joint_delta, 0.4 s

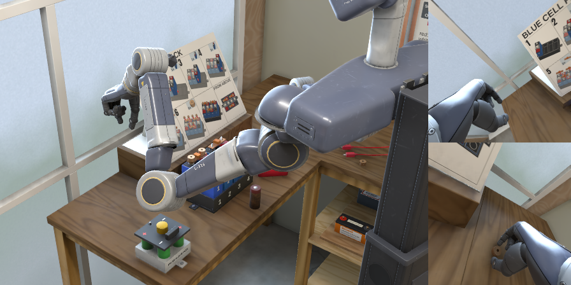R joints 22 49 -22 37 21 -47 -8, 688 -331 15, 0 0 -100, 100 -6 0, 16, tips 15 25 124, 15 69 125, 6 44 74, -10 40 66, -21 39 59. L joints 45 63 -38 96 33 -105 24, 547 333 324, 0 0 -100, -97 -26 0, 14, tips 15 -26 125, 15 -67 125, 6 -44 74, -10 -40 66, -22 -39 59. Torso joints 632. Base. Camera -666 954 1085, 68 -51 -52, -60 -80 1

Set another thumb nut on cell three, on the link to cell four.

R499500500499500501501494t500503500i500496500m500500500r500500500l500500500 Lt500500500i500500500m500500500r500500500l500500499 B500500500
